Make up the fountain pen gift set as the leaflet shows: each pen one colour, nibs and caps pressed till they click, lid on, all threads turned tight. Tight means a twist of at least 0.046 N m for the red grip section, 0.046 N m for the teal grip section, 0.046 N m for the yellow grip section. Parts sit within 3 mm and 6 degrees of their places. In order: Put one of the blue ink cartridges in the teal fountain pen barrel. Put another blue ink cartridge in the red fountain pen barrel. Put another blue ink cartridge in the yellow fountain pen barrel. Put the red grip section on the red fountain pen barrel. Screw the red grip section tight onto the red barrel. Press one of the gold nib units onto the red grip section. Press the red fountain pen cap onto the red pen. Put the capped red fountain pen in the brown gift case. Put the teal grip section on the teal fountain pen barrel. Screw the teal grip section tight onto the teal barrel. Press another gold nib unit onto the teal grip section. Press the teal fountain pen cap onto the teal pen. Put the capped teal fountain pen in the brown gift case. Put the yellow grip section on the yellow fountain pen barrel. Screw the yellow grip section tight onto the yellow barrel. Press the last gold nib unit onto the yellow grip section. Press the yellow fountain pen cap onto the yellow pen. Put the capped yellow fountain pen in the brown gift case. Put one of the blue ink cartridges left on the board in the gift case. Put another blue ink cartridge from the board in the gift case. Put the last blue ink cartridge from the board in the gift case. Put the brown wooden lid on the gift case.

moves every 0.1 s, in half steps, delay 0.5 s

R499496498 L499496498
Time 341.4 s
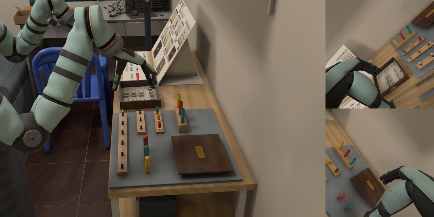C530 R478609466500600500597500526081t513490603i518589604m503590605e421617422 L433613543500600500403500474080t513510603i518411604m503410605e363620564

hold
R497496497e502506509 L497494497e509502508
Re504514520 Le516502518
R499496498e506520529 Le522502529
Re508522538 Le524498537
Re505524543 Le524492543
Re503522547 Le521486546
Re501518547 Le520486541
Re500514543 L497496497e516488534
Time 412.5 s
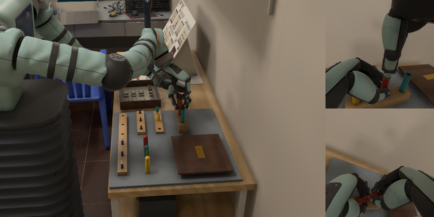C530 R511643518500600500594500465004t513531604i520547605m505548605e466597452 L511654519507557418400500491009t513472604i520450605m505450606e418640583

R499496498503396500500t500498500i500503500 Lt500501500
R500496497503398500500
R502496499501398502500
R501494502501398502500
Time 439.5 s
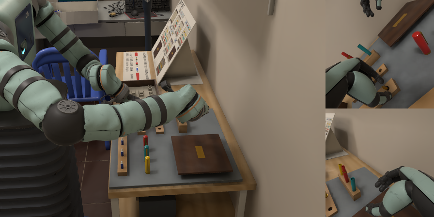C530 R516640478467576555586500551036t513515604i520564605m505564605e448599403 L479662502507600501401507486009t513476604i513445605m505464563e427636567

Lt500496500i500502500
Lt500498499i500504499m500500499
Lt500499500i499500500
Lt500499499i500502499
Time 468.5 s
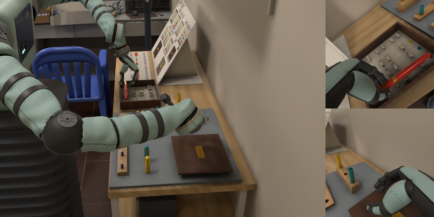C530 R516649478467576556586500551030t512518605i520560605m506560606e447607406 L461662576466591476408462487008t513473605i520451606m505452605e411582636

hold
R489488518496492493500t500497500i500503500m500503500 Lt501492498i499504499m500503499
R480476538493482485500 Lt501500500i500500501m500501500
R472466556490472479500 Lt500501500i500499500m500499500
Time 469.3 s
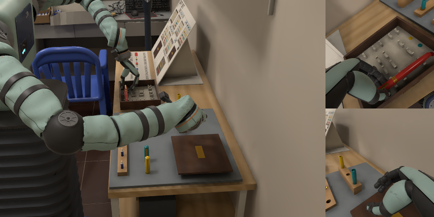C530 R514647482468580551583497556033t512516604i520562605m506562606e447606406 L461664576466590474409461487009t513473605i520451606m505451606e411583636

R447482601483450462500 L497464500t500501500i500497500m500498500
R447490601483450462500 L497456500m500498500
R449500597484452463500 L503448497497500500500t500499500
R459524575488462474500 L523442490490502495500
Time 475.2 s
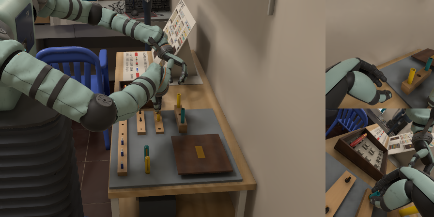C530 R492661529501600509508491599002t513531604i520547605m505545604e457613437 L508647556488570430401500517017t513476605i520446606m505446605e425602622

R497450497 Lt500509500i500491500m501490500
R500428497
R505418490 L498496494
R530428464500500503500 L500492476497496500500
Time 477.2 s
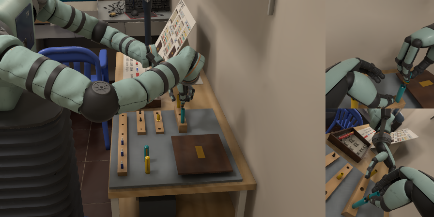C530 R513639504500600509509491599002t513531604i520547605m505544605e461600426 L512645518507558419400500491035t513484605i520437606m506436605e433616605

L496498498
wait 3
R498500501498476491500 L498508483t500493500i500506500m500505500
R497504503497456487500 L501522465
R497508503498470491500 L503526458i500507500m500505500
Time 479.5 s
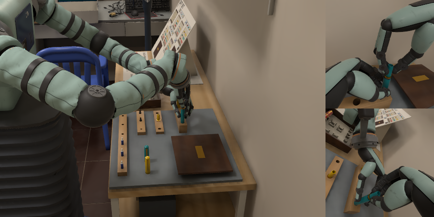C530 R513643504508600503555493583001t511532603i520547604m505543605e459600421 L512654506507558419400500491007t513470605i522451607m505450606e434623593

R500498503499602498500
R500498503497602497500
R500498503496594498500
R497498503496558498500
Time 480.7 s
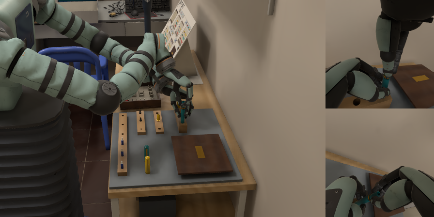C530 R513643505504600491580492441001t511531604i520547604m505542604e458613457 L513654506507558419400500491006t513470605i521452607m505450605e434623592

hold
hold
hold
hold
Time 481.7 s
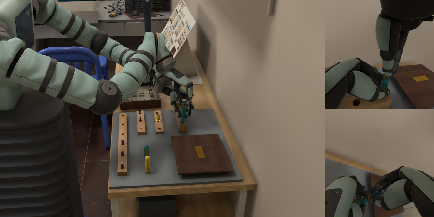C530 R513643505502600494581495442000t512531604i520547605m505541604e458613456 L513654506507558419400500491006t513470605i521452607m505450605e435623592

R497498497501396502500t500495500i500505500m500508501 Lt500505500i499494500m500495500
R496496498503396500500t500496500i500506500m500510501 Li499494499m500495500
R499496498503396500500i500504500 Lt500503500i499496499m500498500
R499496498503396500500i500501501 Li500499499m500501500
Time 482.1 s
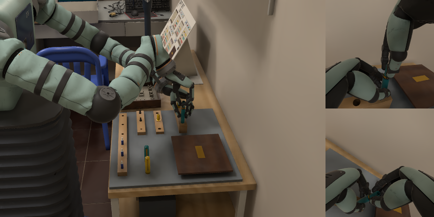C530 R513643505499600499600500493004t512529605i520549605m505542604e459610439 L513654506507558419400500491010t513472605i521450607m505449606e434623592

R500494500503396500500
R500494500501396502500i500499500 Lm500501500
R500494500501398502500
R498494501501396502500
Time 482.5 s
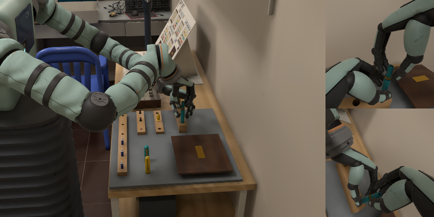C530 R513644505500600498574501567015t512525605i520554605m505552605e458606426 L513654506507558419400500491019t512476605i520445606m505444605e434623592

R498494501501396502500 Lt500499500
R497496503501404502500
R495496504500440500500 Li500501500
R494494502
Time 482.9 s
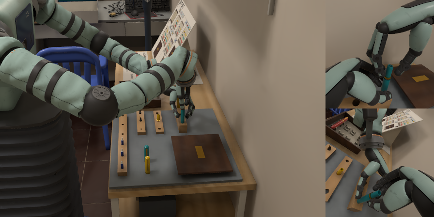C530 R513643504500600499505501600016t512525605i520553605m505553605e461603432 L513654506507558419400500491019t512477605i520445606m505445605e434623592

hold
R496496495500500500500
hold
hold
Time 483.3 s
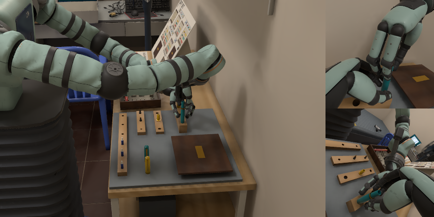C530 R513643505500600501443499582016t512525605i520554605m505553605e466596451 L513654506507558419400500491018t512476605i520445606m505445605e434623592

hold
hold
hold
hold
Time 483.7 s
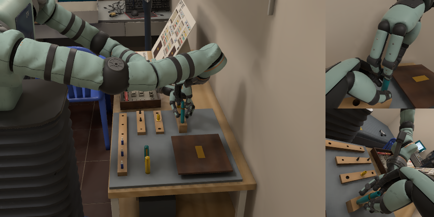C530 R513643505500600500442500582016t512525605i520554605m505553605e466596452 L513654506507558419400500491017t513476605i520446606m505445605e434623592

R497498500
hold
hold
hold
R494496500499502498500t500505500i500496500m501496500 Lt500494500i500506500m500505500
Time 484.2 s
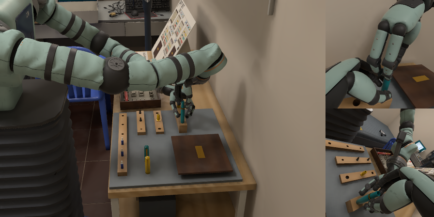C530 R513643505500600500442500582016t512525605i520554605m505553605e466596452 L513654506507558419400500491017t513476605i520446606m505445605e434623592

R494496500499504498500 L496498501
R496496498500506500500t500505500i500496500m500496500 Lt500494500i500507500m500506500
R497496500500514500500t500504500i500496500m500496500 Lt500495500i500505500m500506500
R497498500500550500500t501504499i500498500m500499500 Lt500499499i500502499m500504499
R497498497500586500500t501508498i499497499m500497499 Lt501493497i499504498m500502498
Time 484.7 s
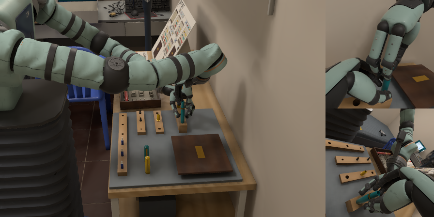C530 R513643505500600500442500582016t512525605i520553605m505553605e466596452 L513654506507558419400500491017t513476605i520446606m505445605e434623592

R496496495502600499500t501510496i499496498m499497498 Lt501489496i498506497m500503497
R495498497502602499500i499495498 Lt501486495i498507497m500505497
R496496501502602499500t502508497i499493498m500496499e480510443 L497496500t501487496
R497496503503602497500
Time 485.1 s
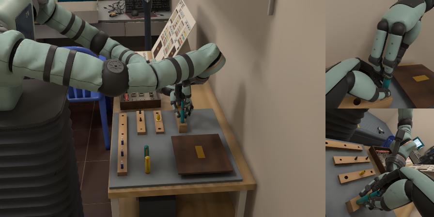C530 R513643505500600499453501588006t512530605i520549605m505548605e465599445 L513654507507558419400500491008t513472606i521451607m505451606e434623593

R497498503503602497500
R497498503502602499500m500498499 Li498508498
R497496500500602500500
R498496501500604500500
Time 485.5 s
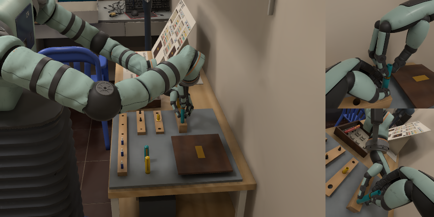C530 R513643504500600498526502596002t512534603i520549605m505546604e460603427 L512654506507558419400500491006t512470604i520451606m506451605e434623593

R498496501499604498500
R498496501499604498500
R498496501499604498500
R497496503497596500500 Lt502490497i499509497
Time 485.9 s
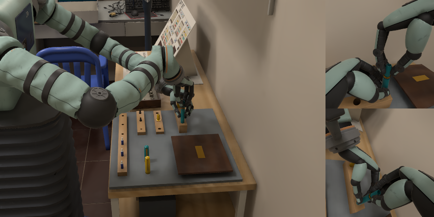C530 R513643505499600499587501550001t512533603i520549605m505545604e460604428 L513654506507558419400500491006t512470604i520451606m506451605e434623593

R497496503496558498500
hold
Rt503507498m499500500
Rt503505499i499495498m500501501
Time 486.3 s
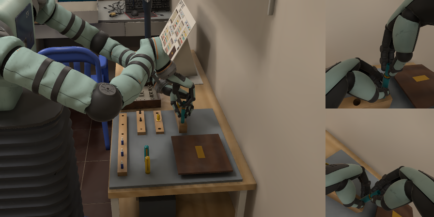C530 R513643505499600501596501472001t512533603i520548605m505545604e461607444 L513654506507558419400500491006t512469604i520450606m506451605e434623593

Rt503504499i499496498m500501500 Lt501492498i498507498m499504499
R497496500500496500500t501502500i500499500m501500500 Lt500497499i499502499m500501499
R497496500500484500500t500500499i500501500 Lt500501500i500499500m500499500
R497498497500448503500t500499500i500502500m500501500 Lt500501500i500499500m500499500
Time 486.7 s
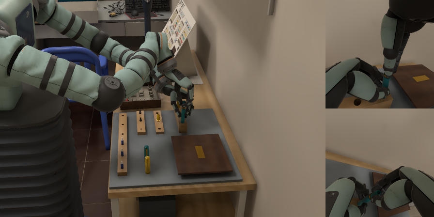C530 R513643506500600500580500441001t512533604i520548605m505545604e461608452 L513654507507558419400500491006t513469604i521450606m506451605e434623593

R496498495500414503500t500498500i500502500m500502500 Lt500502500i500498500m500498500
R496496495500400500500t500498500i500502500m500503500 Lt500502500i500498500m500498500
R497496497502396499500t500496500i500504500m500505500 Lt500505500i500494499m500495500
R497498497501396502500i500503500m500505500 Li500496499
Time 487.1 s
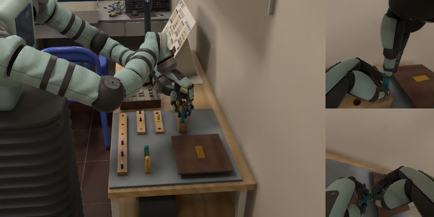C530 R513643506500600500582500443002t512532604i521549605m505545604e461608451 L513654507507558419400500491007t513470605i521449606m506450605e434623593

R499498498501396502500t501497500m500504501 Li499498499m500498500
R500496500501396502500t501497500m500503501 Li499501500
R499496498501396502500m500502501
R500496497504398502500i499500500 Li500501500
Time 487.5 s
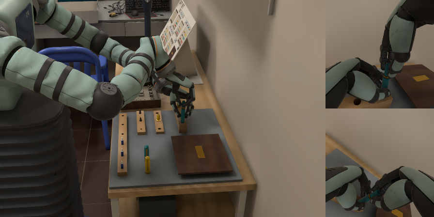C530 R513643505500600499600500504007t511530604i521551605m505547604e460606433 L512654506507558419400500491012t513472605i521447606m506448605e434623593

R502494499504398502500
R500494500501396502500t500499501
R498496501501396502500
R498496504501398502500m500501500
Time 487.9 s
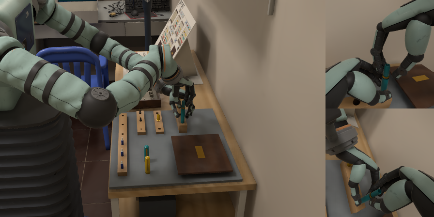C530 R513644505500600498567502574014t512526604i521554605m505552605e460602425 L513654506507558419400500491018t513476605i520444606m506445605e434623593

R497494503500404500500
R494494502500440500500
hold
hold
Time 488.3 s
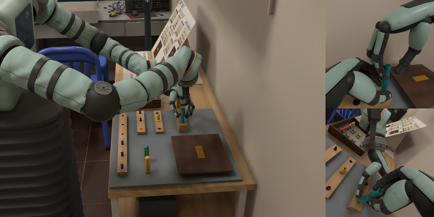C530 R513643504500600499494501600016t512525604i520554605m505553605e463600436 L513654506507558419400500491018t513476605i520445605m506445605e434623593

hold
hold
hold
Rt500506500i500495500m500496501 Lt500495500i500506500m500505500
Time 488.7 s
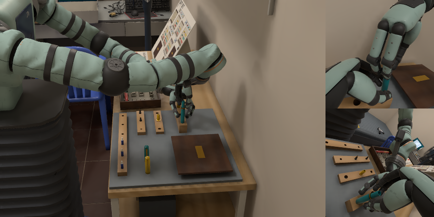C530 R513643505500600501443500582017t512525605i520554605m505554605e466595452 L513654507507558419400500491018t513476605i520445605m506445605e434623593

R498496501500504500500 L498496501
R497496500500506500500t500506500i500495500m500495500 Lt500495500i500506500m500505500
R496498498500514500500t501503499i500499499m500498499 Lt500495500i500506500m500506500
R496498498500550500500t501507498i500497499m500497498 Lt500499500i500501500m500505500
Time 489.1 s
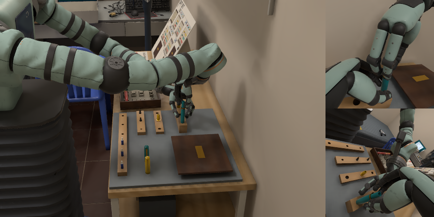C530 R513643505500600500443500582017t512525605i520554605m505554605e466595452 L513654506507558419400500491018t513476605i520445605m506445605e434623593

R496498495500586500500t501508497i500496498m500497498 L497498497t500498499i499503499m499501499
R495498494502600499500t501508497i499495499m500497499 Lt501493498i499504498m499502498
R495496497502602499500t501508497i499495498m500497499 Lt501489497i499506498m499503498
R496496501502602499500t502508497i499494498m500497499 Lt502487496i499507498m500505498
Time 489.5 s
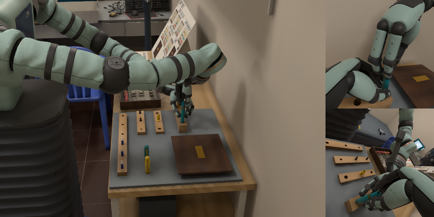C530 R513643505500600500446500584007t512530605i520549606m505549606e466596450 L513654507507558419400500491009t513472605i520450606m506450605e434623593

R497496503502602499500i499494498
R497496503503602500500t503508498e495502488
R497496503502602499500 Li498508497
R496496501502602499500
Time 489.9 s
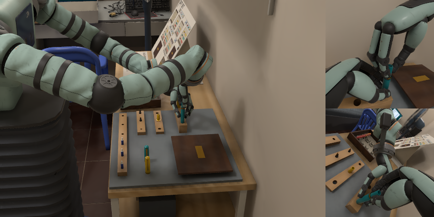C530 R513643505500600498507502600003t512533604i520549605m505547604e462600429 L513654506507558419400500491007t512472605i520451606m505451605e434623593

R498496501502604499500
R500496500499604498500t504508497i498494498m499496499
R498496501497604500500
R498496501497604500500
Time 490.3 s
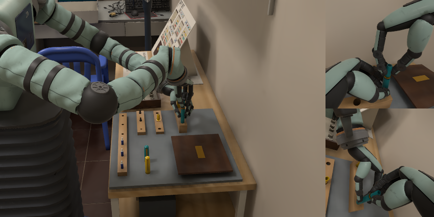C530 R513643505499600499575501566002t511533604i521548605m506547604e460600425 L513654506507558419400500491006t512470604i521451606m506451605e434623593

R498496501496596498500
R496496501496558498500
R497496500497520500500
R497496497t503508498i499495499m500500499 L496496498
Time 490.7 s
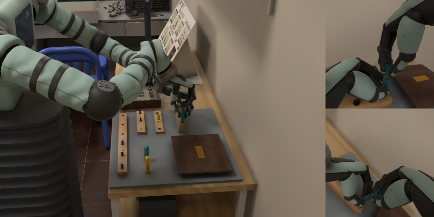C530 R513643505499600501600501492001t511533604i520548605m505546604e462603438 L513654506507558419400500491006t513470604i521451606m506451605e434623592

Rt503506499i499496499m501500500
Rt503505499i499497499 Lt501493498i498507498m499504498
R497496500500494500500t501502499i500499499m500499500 Lt500498499i499502499m500501499
R497496500500482500500t500500499i500500499m499500500 Lt500501500i500499500m500499500
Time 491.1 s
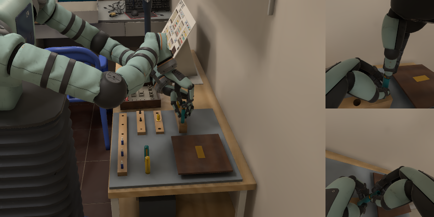C530 R513643505500600501580500441001t512533604i520548605m505545604e463604451 L513654506507558419400500491006t513470604i521451606m506451605e434623592

R497498497500448500500t500499500i500501500m500501500 Lt500501500i500499500
R497498497500414500500t500498500i500502500m500502500e500492423 Lt500502500i500498500m500498500
R497496497500400500500t500498500i500503500m500503500 Lt500503500i500498500m500498500
R497496497501398502500t500496499i500504499m499505500 Lt500505500i500495499m500495500
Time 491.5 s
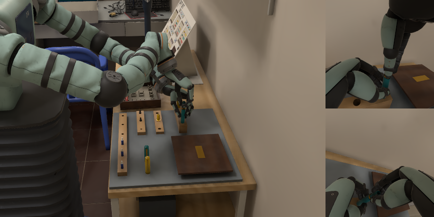C530 R513643505500600500581500441002t512532604i520548605m505546604e463604451 L513654506507558419400500491006t513470604i521450606m505451605e434623593

R497496497501396502500i500503500 Lt500504500i500496499
R499496498501396502500t500497500m500504501 Li500498499m500497500
R499496498501396502500t500498501m501503501
R499496498503396500500t500498501 Li499501500
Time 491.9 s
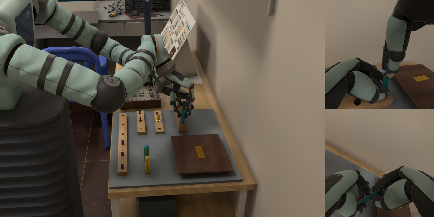C530 R513643505500600499599500484006t512530604i520550605m505546604e462603437 L513654507507558419400500491010t513472604i521448606m506449605e434623593

R500496500503396500500 Lm500501500
R500496500503398500500t501499500m500501500
R500494500501398502500
R500494503501398502500
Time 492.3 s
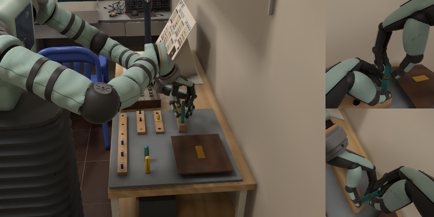C530 R513643505499600498581502559013t512527604i520553605m504551604e460600425 L513654506507558419400500491018t512476604i521444605m506445605e434623593

R498494504501396502500
R497496503501404502500
R496494501500442500500
R493494501498480501500
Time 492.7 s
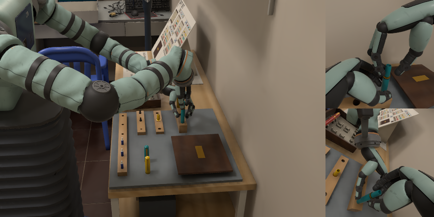C530 R513644504501600499515501599016t512525604i520553605m505553605e462599431 L513654506507558419400500491018t512476604i520445605m506445605e434623593

R494496500498496501500
hold
hold
R497496500499502498500t500503500i500498500m500498500 Lt500498500i500502500m500503500
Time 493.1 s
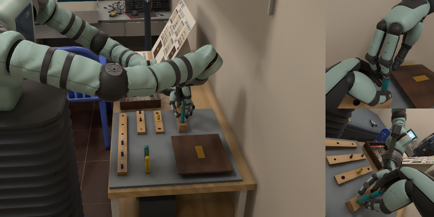C530 R514643505500600501446499584016t513525604i520553605m505553605e466595450 L513654506507558419400500491018t512476604i520445605m506446605e434623593

R498496501499504498500t500505500i500496500m500496500 L498498501t500495500i500505500m500505500
R497498500500506500500i500496500 Lm500505500
R496496498500516500500t500505500i500495500m500496500 L497496500t500495500i500505500m500506500
R496496498500550500500t500501500i500499500m501500500 Lt500496500i500505500m500506500
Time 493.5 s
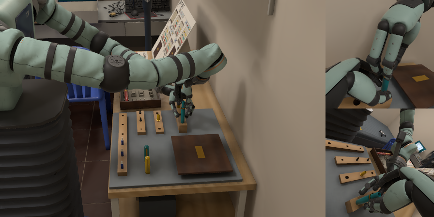C530 R513643505500600501442499582016t513525604i520553605m505553605e466594452 L513654506507558419400500491018t512476604i520445605m506446605e434623593

R496498495500584500500t500505498i499498499m500498499 L497496497t500499500i500501500m500501500
R495498494502600499500t501508497i499496499m500497499 Lt501495498i500502499m499502498
R495496497502604499500t501510496i499495498m500496498 Lt501491497i499504498m499504497
R496496501502602499500t502508498m500497499 Lt502489496i499505498m499505497
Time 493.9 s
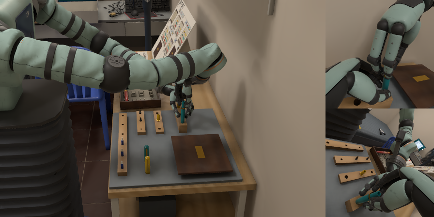C530 R513643505500600500446500584008t513529604i520550605m505550605e466595449 L513654507507558419400500491010t512472604i520449605m506450606e434623593

R497498503502602499500i499495498
R497496503503602500500 Li499506498m500506498
R496496501502602499500m500498499
R496496501502604499500t503508497i499495498m500497499
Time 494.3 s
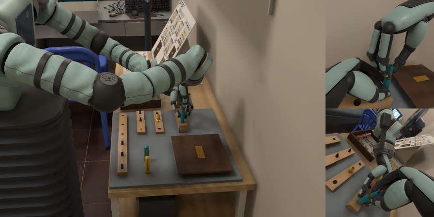C530 R513643504500600498507502600003t512532603i520549605m505547604e462599429 L513654506507558419400500491008t512471604i520450606m505451606e434623593

R498496501502604499500
R498496501499602498500
R498496501499604498500
R498496501497604500500
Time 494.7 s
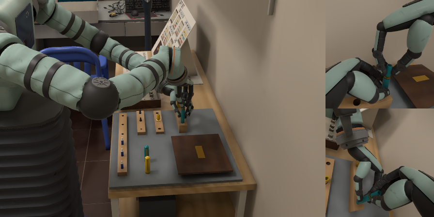C530 R513643505499600499575502566002t512533604i520548605m505547604e461597425 L513654506507558419400500491006t512470604i520450605m505452605e434623593

R498496501496596498500
R498496501496558498500
hold
R496496498
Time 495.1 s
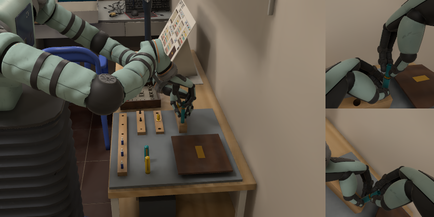C530 R513643505499600501600501492002t512533603i520548605m505546604e464599438 L513654506507558419400500491006t512470604i520450605m505452606e434623593

Rt501505499i499497500m500499500
Rt501504499i499498500 Lt501494498i499505498m500505497
R497496500500496500500t500501500i500499500m500499500 Lt500498499i500502499m500502499
R497496500500484500500t500500499i500500499m500500499 Lt500501500i500499500m500499500
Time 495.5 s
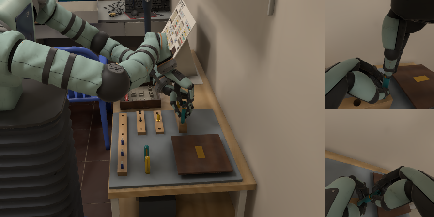C530 R513643506500600501580500441002t512533603i520548605m505546604e465599450 L513654507507558419400500491006t513470604i520450606m506452606e434623592

R497498497500448500500t500499499i500501499m500501499 Lt500501500i500498500m500498500
R497498497501414502500t500498500i500502500m500503500 Lt500502500i500498500m500498500
R497496497501400502500t500498500i500503500m500504500 Lt500502500i500498500m500498500
R497498497500396500500t500497501i500503500m500504501 Lt500503500i500497500m500496500
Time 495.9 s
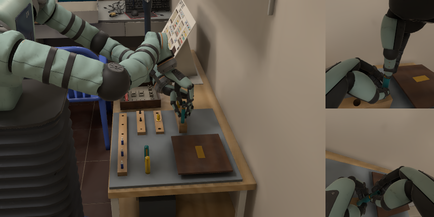C530 R513643505500600500581500441003t512532604i520548605m505546604e465599450 L513654506507558419400500491006t513470604i520450605m506452605e434623593

R497498497500396500500t500498500i500501500 Lt500502500
R499496498501396502500t500497500i500501500m500502501 Lm500496500
R499496498501396502500t501497500m500502500 Lt500501500m500498500
R499496498503398500500i500501500m500502500 Lt500502501
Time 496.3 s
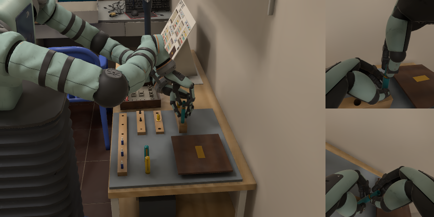C530 R513643505499600500599501484006t512530604i521550605m505548604e463600436 L513654506507558419400500491010t513472604i520448605m506449605e434623593

R500496497503398500500m500502501
R500496500501398502500t500499501
R500496503503396503500
R500496503503396503500i499501500 Lm500501500
